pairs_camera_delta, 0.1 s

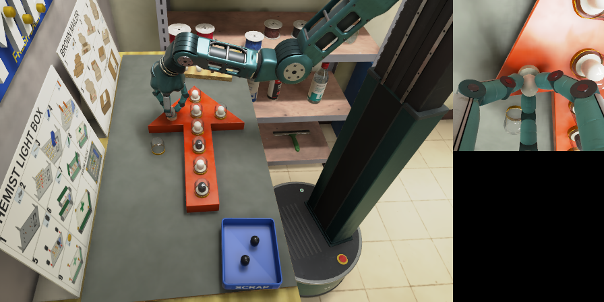R -169 -127 990, -5 65 76, 85 43 -31, 15, tips 0 -15 152, 15 9 152, -13 7 151. Base. Camera 751, 6 -65 -76

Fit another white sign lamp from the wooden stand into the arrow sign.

position x=+0 y=+1 z=+1 rotation rx=+0.0 ry=-0.1 rz=+0.1 grip=-14 thumb thumb_x=+0 thumb_y=+15 thumb_z=-8 index index_x=-20 index_y=-14 index_z=-13 middle middle_x=+18 middle_y=-10 middle_z=-11 | base forward=+0 left=+0 turn_left=+0.0
